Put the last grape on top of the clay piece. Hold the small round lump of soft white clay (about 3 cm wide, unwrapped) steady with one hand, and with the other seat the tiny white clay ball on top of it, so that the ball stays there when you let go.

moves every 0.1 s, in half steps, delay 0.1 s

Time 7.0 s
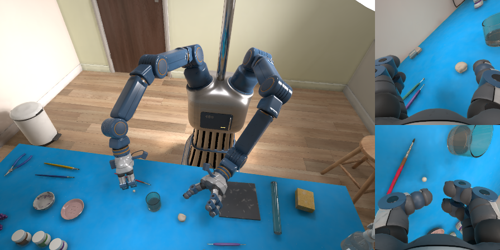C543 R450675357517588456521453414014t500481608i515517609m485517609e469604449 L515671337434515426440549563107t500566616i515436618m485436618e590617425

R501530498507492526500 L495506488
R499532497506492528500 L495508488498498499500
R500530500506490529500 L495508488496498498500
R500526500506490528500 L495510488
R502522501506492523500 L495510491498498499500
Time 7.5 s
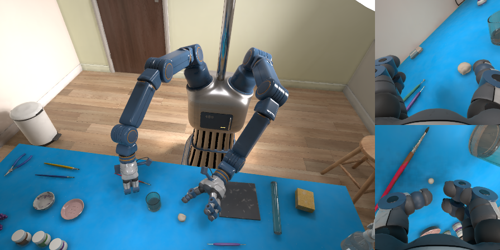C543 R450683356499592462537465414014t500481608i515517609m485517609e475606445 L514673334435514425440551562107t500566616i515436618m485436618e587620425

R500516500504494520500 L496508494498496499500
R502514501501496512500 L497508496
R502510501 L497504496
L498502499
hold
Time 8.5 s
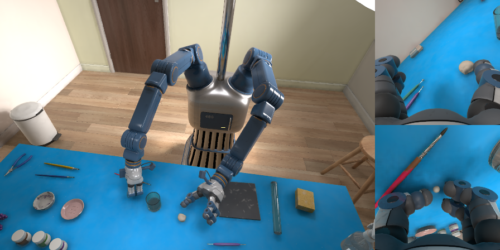C543 R450688356488593464546473415013t500482607i515517609m485517609e480607443 L513676332437514424439552560107t500566616i515436618m485436618e585624425

R498506499t500504501i500495500m500495500
hold
Rt500503501i500494502m500494502
Rt500504501i500494502m500494502
Rt500504501i500494501m500494501
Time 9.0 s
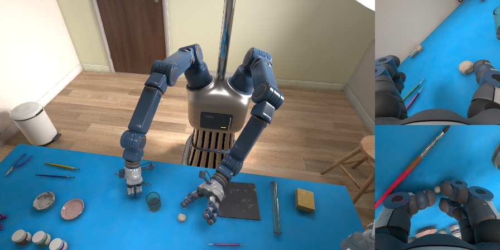C543 R450688356488593464546473415002t500487607i515512610m485512611e480608443 L513676332437513424439552560107t500566616i515436618m485436618e585624425

Rt500504501i500495501m500494500
Rt500500499i500499500m500498500
Rt500500499i500499500
R499502502t500501499i500498500m500499500
R499496502
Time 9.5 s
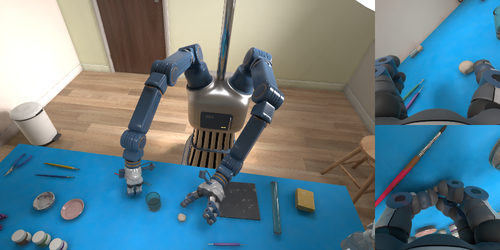C543 R450688356488593464546473415000t500489608i515509611m485508611e480608443 L513676332437513424439552560107t500566616i515436618m485436618e585624425

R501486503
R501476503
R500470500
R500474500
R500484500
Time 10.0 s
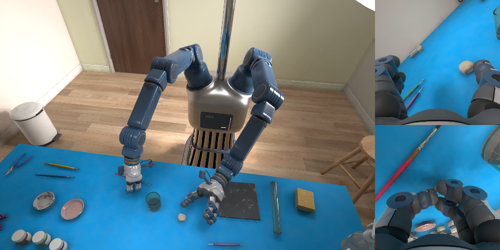C543 R450683356488593464546473415000t500489608i516508612m485507611e480605444 L513676332437513424439552560107t500566616i515436618m485436618e585624425

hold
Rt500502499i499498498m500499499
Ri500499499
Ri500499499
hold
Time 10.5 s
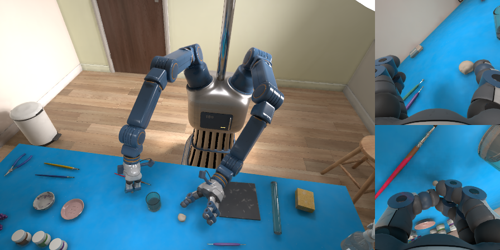C543 R450682356488593464546473415000t500491607i515507611m485507611e480604444 L513676332437514424439552560107t500566616i515436618m485436618e585624425

hold
hold
R496502498
R492506494t500498501i500501500m500502500
R491508491t500494501i500506500m500506500
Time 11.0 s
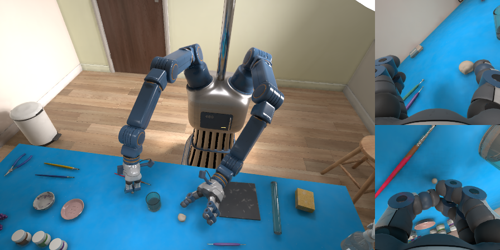C543 R449682356488593464546473415000t500491607i515507611m485506611e480605444 L513676332437513424439552560107t500566616i515436618m485436618e585624425

R493512492t500490501i500510500m500510499
R496512494i500511501m500510499
R497514496i500508499
R496514498i500504499
R498512499500502500500
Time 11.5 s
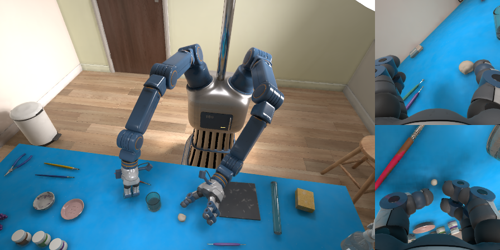C543 R447686354488593464546473415012t500482608i515516610m485516609e479611443 L513676332437514424439552560107t500566616i515436618m485436618e585624425

R500510500
R500508500
R500506500
R500506500t500499500
R500506500
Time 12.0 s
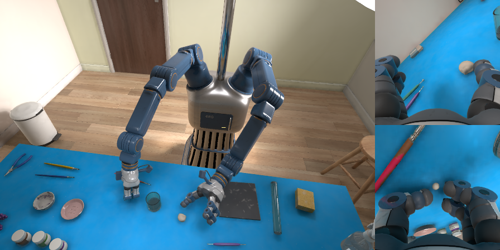C543 R447688354488593464545473415013t500482607i515517610m485517610e479614442 L513676332437513424439552560107t500566616i515436618m485436618e585624425

Rt500498501
hold
Rt500497502
R502504501
R506500505
R510498507
R508502506t500497503
